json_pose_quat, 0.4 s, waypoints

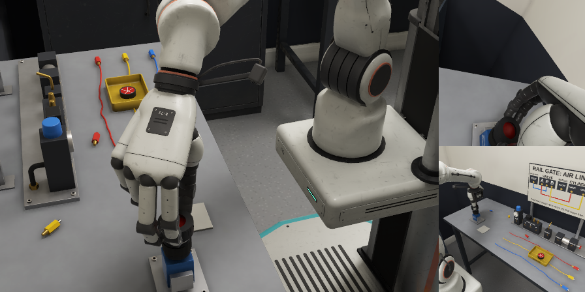R 522 312 131, -1 1 -100, 60 80 0, 45, tips 23 32 177, 34 99 178, 9 99 177, -14 61 79, -31 59 72. Camera 677 1016 786, -25 -77 -59, -95 30 0
{"arm": {"position": [0.522, 0.312, 0.131], "rotation": [0.008, -0.318, -0.948, -0.002], "gripper": 0.045, "thumb": [0.023, 0.032, 0.177], "index": [0.034, 0.099, 0.178], "middle": [0.009, 0.099, 0.177], "ring": [-0.014, 0.061, 0.079], "little": [-0.031, 0.059, 0.072]}}

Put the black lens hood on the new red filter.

{"arm": {"position": [0.521, 0.312, 0.131], "rotation": [0.003, -0.515, -0.857, -0.003], "gripper": 0.030, "thumb": [0.024, 0.048, 0.174], "index": [0.033, 0.089, 0.176], "middle": [0.009, 0.092, 0.176], "ring": [-0.014, 0.062, 0.079], "little": [-0.030, 0.059, 0.073]}}
